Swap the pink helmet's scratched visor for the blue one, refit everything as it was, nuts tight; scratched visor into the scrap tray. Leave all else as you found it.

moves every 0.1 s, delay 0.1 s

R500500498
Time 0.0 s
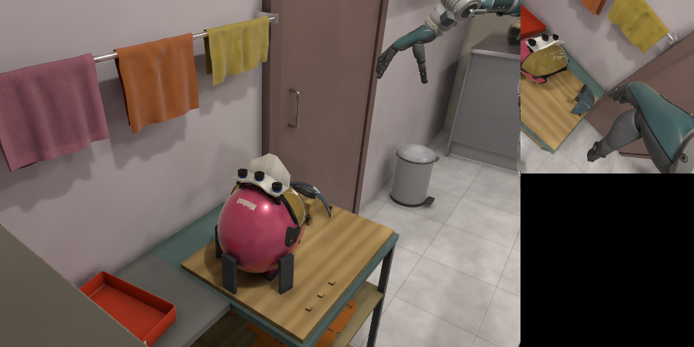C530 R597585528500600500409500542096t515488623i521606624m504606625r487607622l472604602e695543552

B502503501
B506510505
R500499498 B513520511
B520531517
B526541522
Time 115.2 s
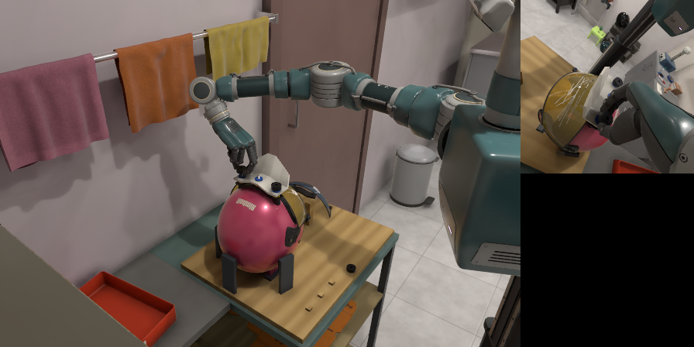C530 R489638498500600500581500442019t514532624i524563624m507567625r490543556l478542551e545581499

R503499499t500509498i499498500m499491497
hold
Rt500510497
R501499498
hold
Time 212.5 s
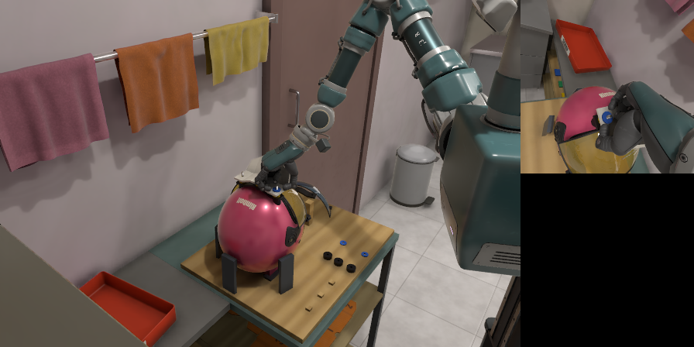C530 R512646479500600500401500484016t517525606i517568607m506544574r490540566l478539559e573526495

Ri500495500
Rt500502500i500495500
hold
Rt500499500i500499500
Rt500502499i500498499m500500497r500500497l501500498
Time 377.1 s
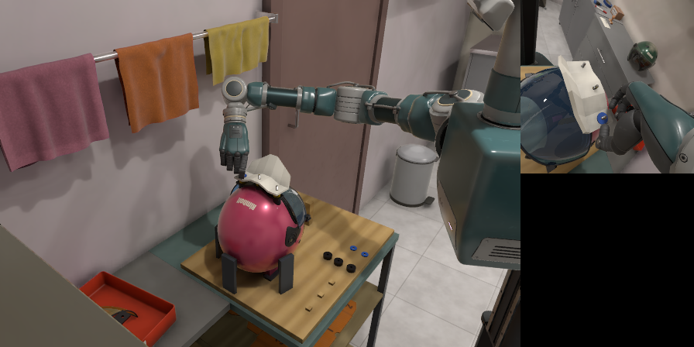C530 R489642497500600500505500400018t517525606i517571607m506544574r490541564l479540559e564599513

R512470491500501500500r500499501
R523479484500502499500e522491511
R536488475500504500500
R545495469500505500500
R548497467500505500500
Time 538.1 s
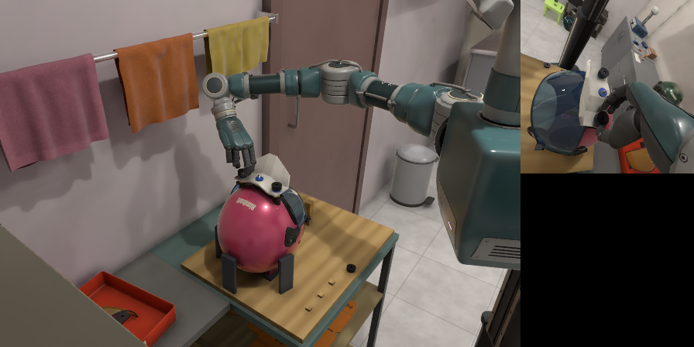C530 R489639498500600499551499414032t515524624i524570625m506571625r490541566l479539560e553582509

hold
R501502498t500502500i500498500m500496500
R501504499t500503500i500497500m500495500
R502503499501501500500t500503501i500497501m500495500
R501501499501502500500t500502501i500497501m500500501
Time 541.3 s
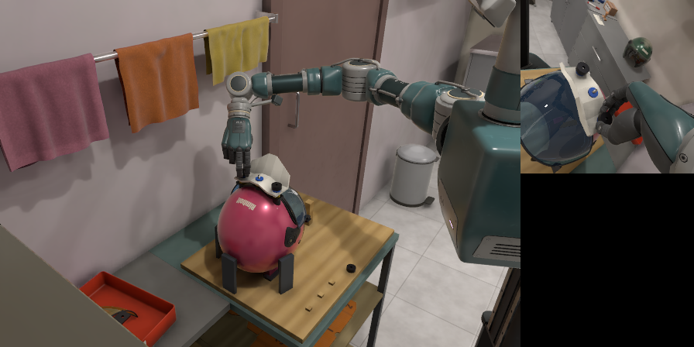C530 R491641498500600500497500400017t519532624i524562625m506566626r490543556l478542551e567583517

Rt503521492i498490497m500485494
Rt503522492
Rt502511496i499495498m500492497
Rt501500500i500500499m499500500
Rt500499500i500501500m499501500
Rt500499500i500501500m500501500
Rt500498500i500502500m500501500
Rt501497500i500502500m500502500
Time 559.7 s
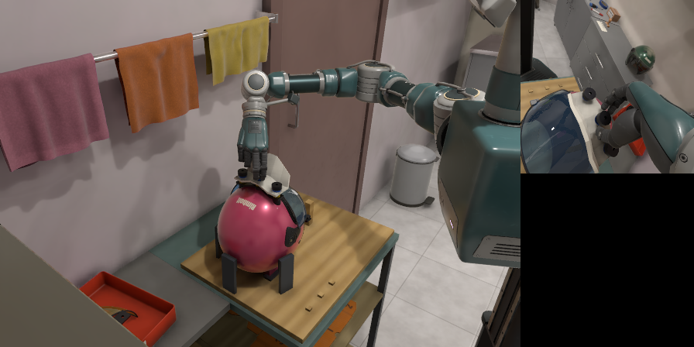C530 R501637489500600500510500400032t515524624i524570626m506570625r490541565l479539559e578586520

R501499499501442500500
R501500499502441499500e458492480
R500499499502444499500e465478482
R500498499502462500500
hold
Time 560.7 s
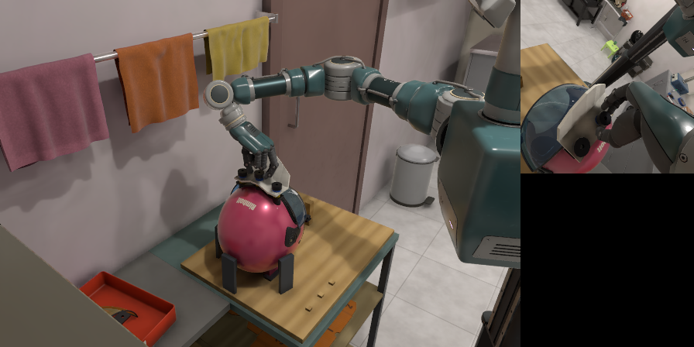C530 R501636489500600500591500459032t515524624i524570626m506570625r490540566l479539559e554580510

R501501499500501500500t500505500m500495500
R501501499500502500500t501508498i500495499m500496499r500500499e499496500
Rt501517495i499491497m500493497r500500497l501500498e500493500
R501500499500502500500t501514495i499492497
R501500499500504500500t501514496i499491497m500492497r500500497l501501497
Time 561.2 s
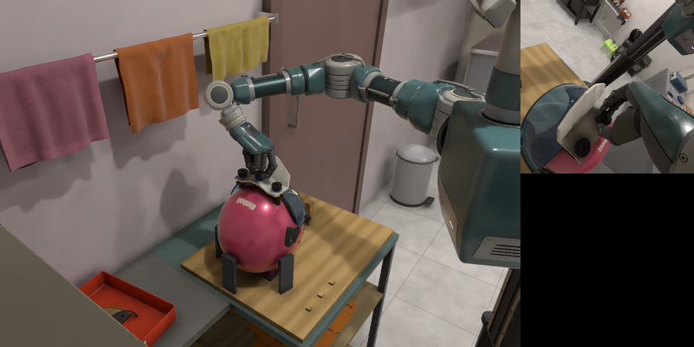C530 R501637489500600500591500458020t515530624i524565625m506566625r490540564l479539558e554579510

R501499499500522500500t501512497i499492498m500493498r500500497
R502499499500542501500i499493498r500500497l500500498e522501514
R503500500500555500500t502514496r500500497l500500498
R503500500500558500500r500500497l500500498
R502500499499558500500
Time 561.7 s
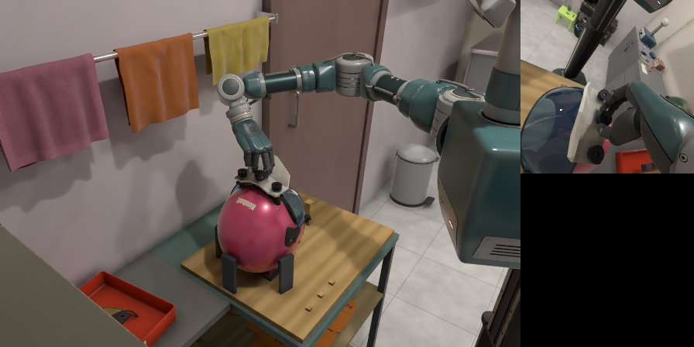C530 R501637489500600500551500414020t515530624i524564625m507566625r490540560l479540555e562579514

R502499499499558501500t502512497r500501498l500501498
R502500499500559501500t502511497l500501498
R502500498500558501500t502510498i499494499m499494498
R502500498499555501500r499501499l500501499
R501500498499551501500t501509498l500501499
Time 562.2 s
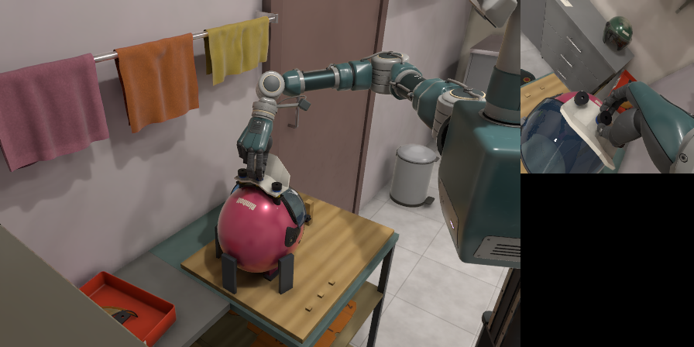C530 R502637488500600501454501411020t515530624i524564625m506566625r490541557l479541552e587580522

R501500498499547500500t501508498i499495499m500495499r500501499
R501500498500543500500t501506499i499496499m500497499r500502499
R501500498500541500500t501504499i499497499r500501500
R501501497500541500500t501503499m500498499r500500501l501500501
R501501497499541500500t501502499i499498499r500499503l501499502
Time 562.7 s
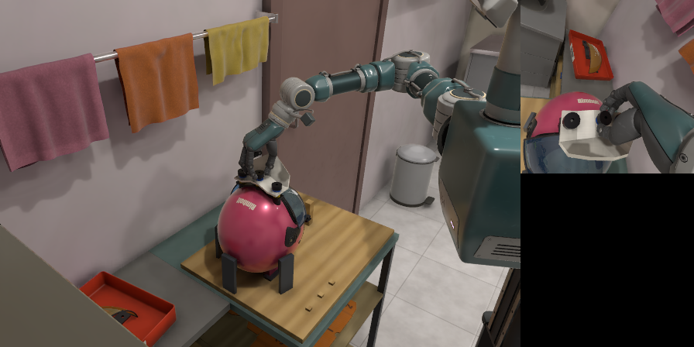C530 R502637488501600500404501470021t515529624i524565626m506566625r490543556l478542551e600580523

R501500497500541500500t501504499i499497499m500497499r500499503l501499503
R500500498500544500500t501507498i499496499m500495499
R500500498500548500500t501512497i499493498m500493498r500501499l500500499
R500500498500552500500t501515496i499492498m499492497e458497497
R500500498500555500500t501514496r500501498
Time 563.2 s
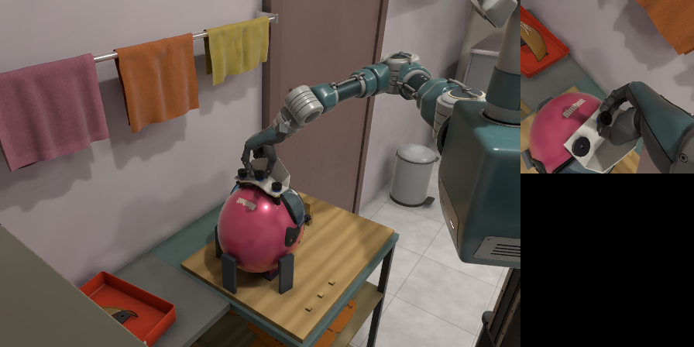C530 R501637488500600500411500546020t516530624i524564625m507566625r490542559l479541553e594581523

R499499498500557500500t501512496r499501498l500501499
R500500499500558500500t501511497i499494498m500493498l500501499
R500499499500546499500t501510497m500494498l500501499e456495486
R501499498500525499500i499496499m500495499r500500499
hold
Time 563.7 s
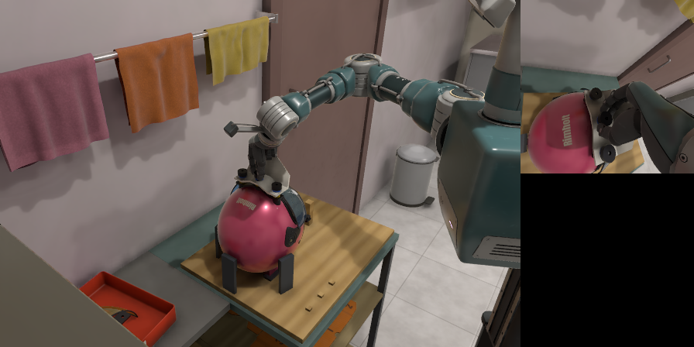C530 R500637488500600500480500598020t515530624i524563625m506565625r489543557l478542551e569580517

Rt501508498i499497499m500496498
Rt500506499m500496498
R501499498500499500500t500503499i500498499m500498499
R501498498t499500500i500499500m500500501
R501497498500498500500i500501500m500501500
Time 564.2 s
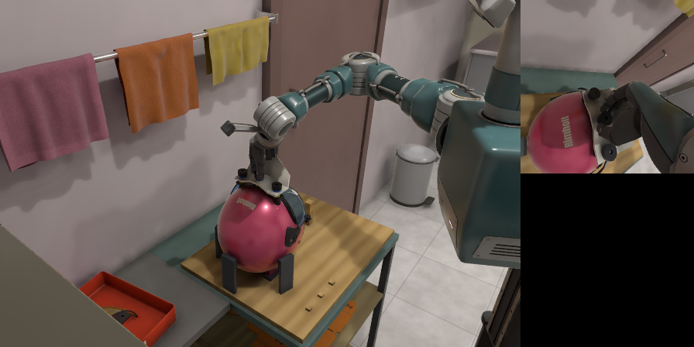C530 R501637488500600500482500598021t516529624i524565625m506566625r490543556l478542551e567579516

R501498498500497500500t500499500i500501500m500501500
R501499499500485500500t500498500i500502500m500502500
R501499499500465500500t500497500i500502500m500503500
R503499499500449500500t500497500i500503500m500503500
R503499499501443501500
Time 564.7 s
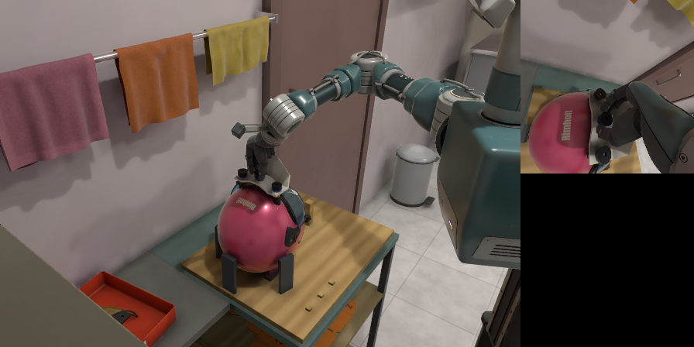C530 R500637487501600500451501587027t516527624i524568625m506570625r490543556l478542551e573579519

R503499499501444501500t500498500i500502500r500498503l501498502
R501499499500446501500r500497504l500499503
R501499499500449501500t500498500r500498506l501498505
R501500499500454501500l500499503
R501499500500457501500
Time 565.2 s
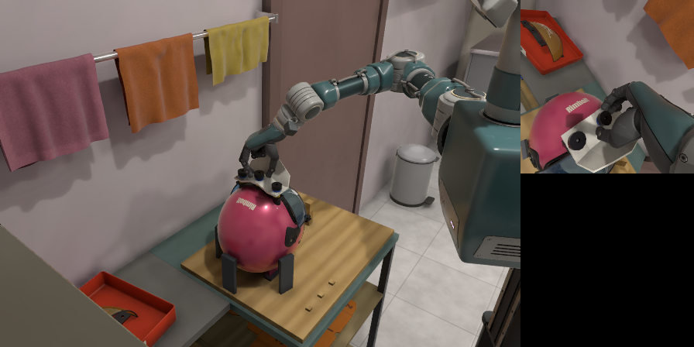C530 R502637488501600501401501512032t515524624i524570625m506571625r490540561l478540555e597580523

R500499500500459500500r500500502l500500502
R500499500500460500500r500500502
R501499499500460501500r500500502
R501499500500458501500r500500502l501500502
R501499500500455500500
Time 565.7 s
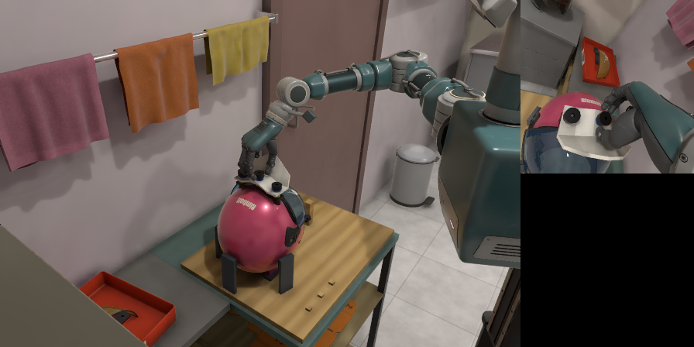C530 R501637488500600501418501443032t515523624i524570625m506571625r490540565l478539558e599580523

R500499499500452500500
R500499498500447500500
R500499498500444500500
R500500498501442500500
R500499499501442500500
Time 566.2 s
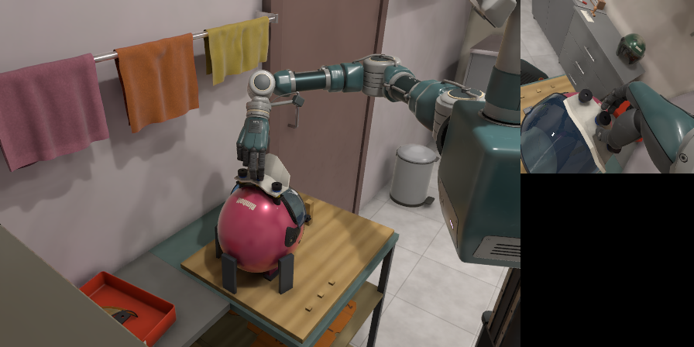C530 R501637489500600500493500400032t515523624i524570625m506571625r490540566l479539559e581582521

R501499499501442500500
R501499499501442500500
R501500499502442500500
R500499499502447500500
R500499499502466499500
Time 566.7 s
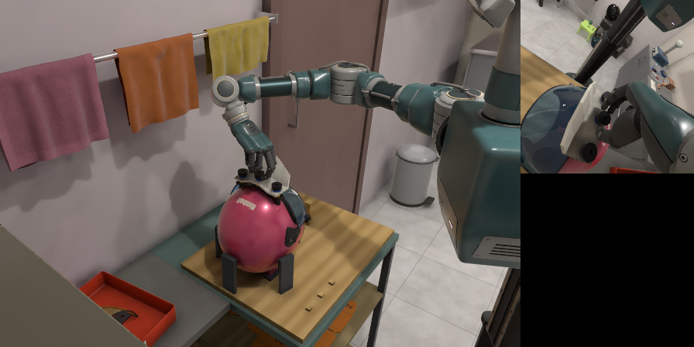C530 R501636488500600499581500442032t515523624i524570625m506571625r490540566l479539559e559584512

Re491474495
R502500500501498500500
hold
Rt500502500i500497500m500496500e500494500
R501500498t500504500i500495500m500495500
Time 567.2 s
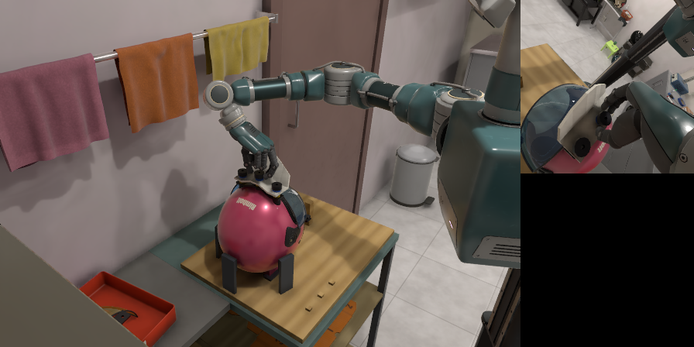C530 R501637489500600500591500459032t515523624i524570625m506571625r490540566l479539559e554583510

R500500498501501501500i500495500m500495500
R501501499500502500500t500503500m500496500e500496500
R501500500500502500500t499500500m500499499e500494500
R500500499500502500500t500508498i499495499m500495498r500500499l500500499e500493500
R501500499500507500500t501518495i499490497m500491496r500500497l500500497
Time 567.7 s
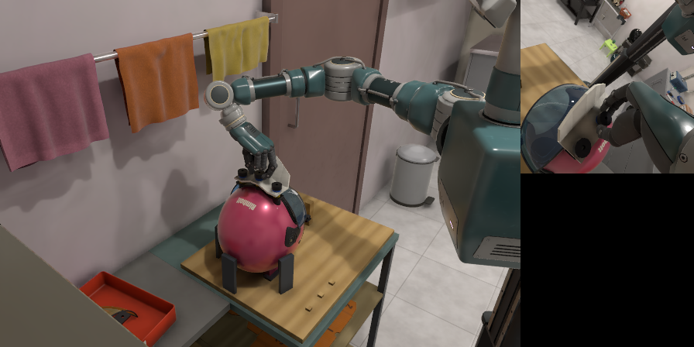C530 R501637489500600500591500457024t515527624i524566626m506566625r490540566l479539559e554580510

R501499499500526500500t503524492i498487496m500487495
R502500500500546501500t502518494i498490497m500490496r500500497l501501497
R503500500500556501500t502515496r500500497
R503500500499558500500l501501498
R502500499499558500500t502516495i499490497r500500497l500500498e546495519
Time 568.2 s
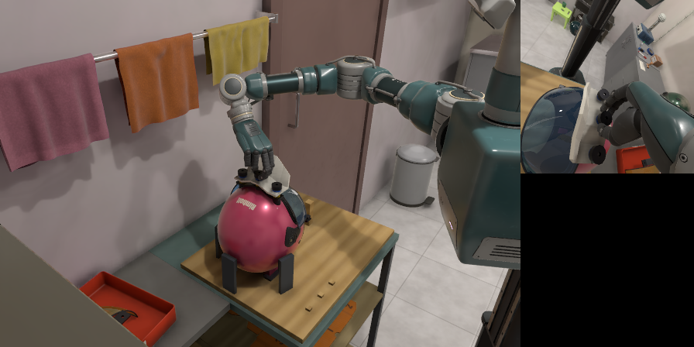C530 R501637489500600501548501412020t515530624i523564625m506565625r490540561l479540555e563581515

R501500499500558500500t502514496i499491498m499491497l500500498
R501499499500559501500t502512497i499493498m499492498r500501497l500500498
R502500499499558501500t502510497l500501498
R502500499499554501500t501509498i499494498m500493498r500501498
R501500499500550501500t501507498m500494498r500501499l500501499
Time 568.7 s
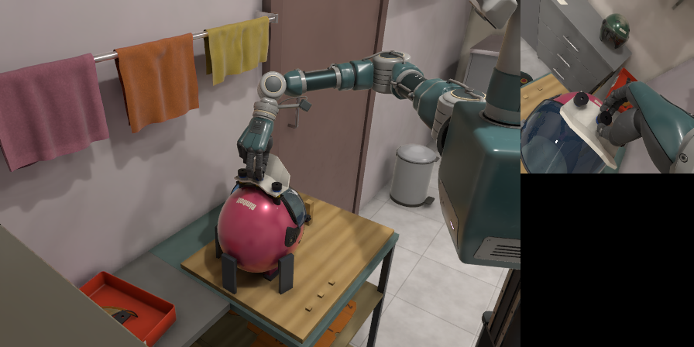C530 R502637488501600500451500413020t515530624i524565625m506565625r490541557l478541552e588580522

R501500498500547501500t501506499i499494499r500501499
R501500498500543501500r500501499
R501500498500541500500t500507498r500501499
R501500498500540500500t500507498i499495498m500495498r499501499
R501500498500541500500t500505499i499496499m500496499
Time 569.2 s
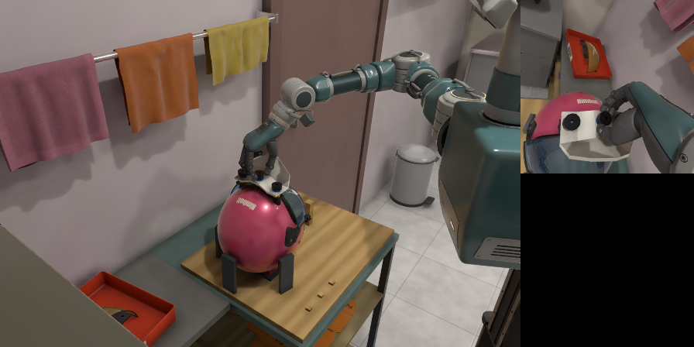C530 R501637488501600500404501473021t515529624i524564626m506565625r490542556l478542551e600580523

R501500498500542500500r500501500
R500500497500544500500t501508498i499495499m500495498
R500500498500547501500
R500500498500551501500t500506498
R500500498499555500500i499496499
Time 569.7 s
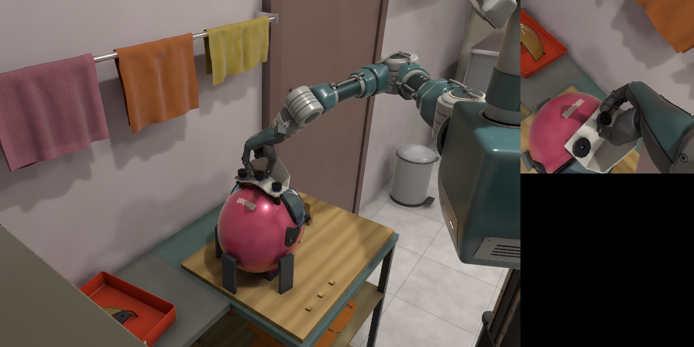C530 R501637488500600500413500549021t515529624i524564626m506565625r490543556l478542551e593581523

R500500498499557500500
R500500499500558499500t501510498i499494498m500494498
R501500498501544499500t501513497i499494498m500493498
R501499498501522499500t502514496i499493498
Ri499494498
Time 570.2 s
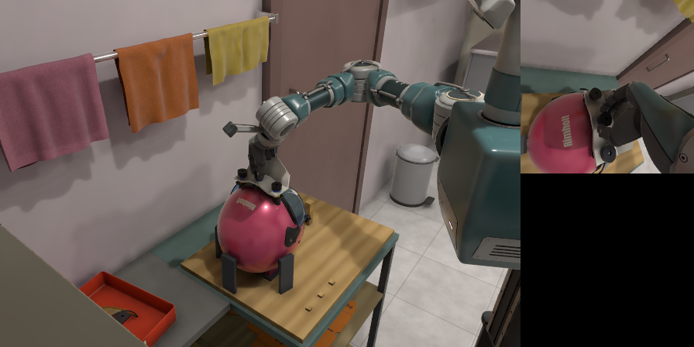C530 R500637488500600501481499598020t514529624i524563625m506565625r490543556l478542551e568584517

Rt502510498i499495499m500494498
Rt501506499i500497499m500495498
Rt500503499i500498499m500498499
R501498498499499500500t499500500i500499500m499500500
R501498498499498500500t499500500i500501500m500501500
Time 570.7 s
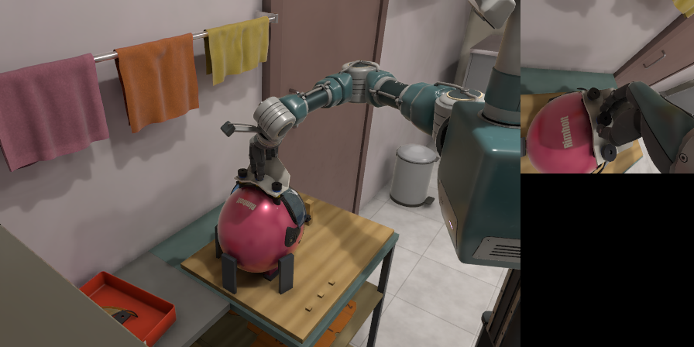C530 R501637488500600501483499598022t515528624i524564625m506565625r490543556l478542551e567584516

R501498498500497500500t500499500i499501500m500502500
R501499498501483500500t500498500i499502500m500502500
R501499498500463500500t500497500i500503500m500503500
R503499499500448500500m500503500
R504499500500443501500
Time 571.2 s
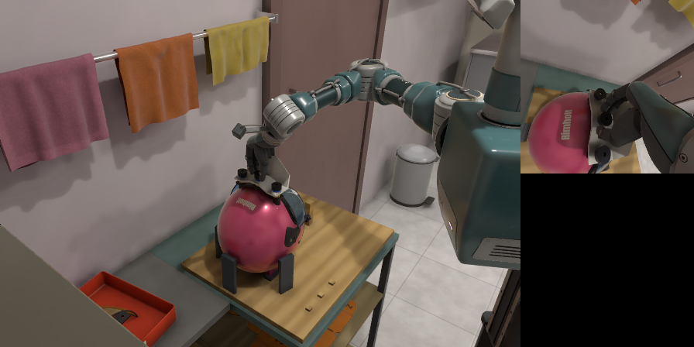C530 R500637487501600500450501587028t515525624i524568626m506569626r490543556l478542551e573584519

R503499499500443501500i500502500r500498502l500499502
R501499499500445501500t500499500r500497504l501498503
R500499499500448501500r500497504l501498506
R500500500500453501500t500499500r500499506
R501499500500457501500l500500503
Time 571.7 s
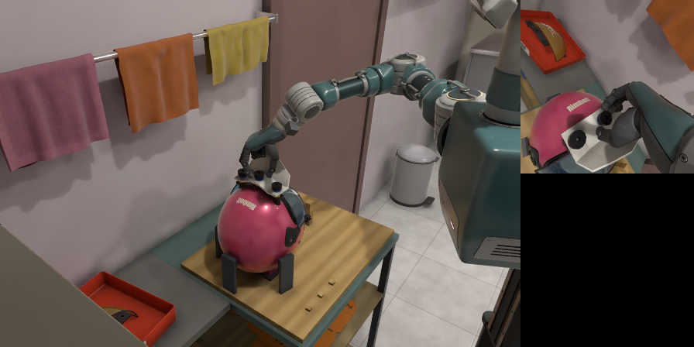C530 R502637488501600501400501509031t515524624i524570626m506571626r490540560l479540556e597581523

R501498500500459501500r500501503l500500502
R500498500500459501500r500500502l500500502
R500499500500459501500r500500502
R500500500500456500500
R501499500500452500500
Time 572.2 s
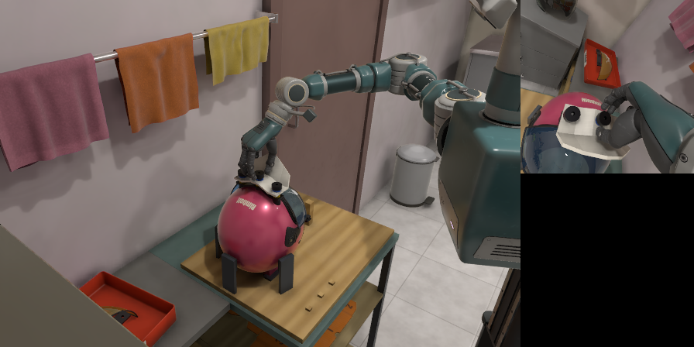C530 R501637488500600501420501440032t515524624i524570626m506571626r490540566l479540559e599581523

R501499499500448500500e463501497
R501499498500445500500
R500498498501443500500
R500500498501442500500e448503486
R500500499501442500500
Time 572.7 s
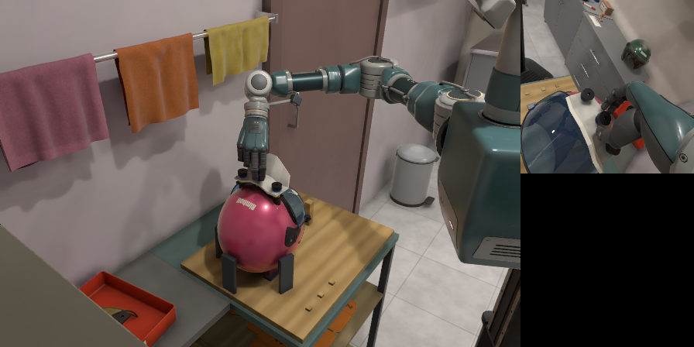C530 R501637489500600500502500400032t515524624i524570626m506571626r490540566l479540559e580583521

R500499499501442500500
R501499499501442500500e457500480
R501500499502442500500e463490481
R501500499502454499500e472483485
R501499499502475499500
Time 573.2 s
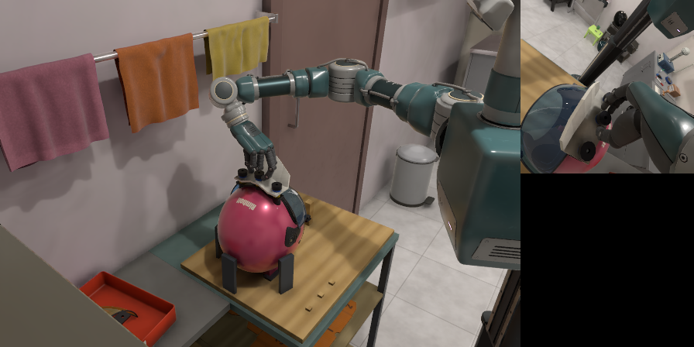C530 R501637489499600499585500448032t515524624i524570626m506571626r490540566l479540559e557582512

hold
hold
hold
hold
hold
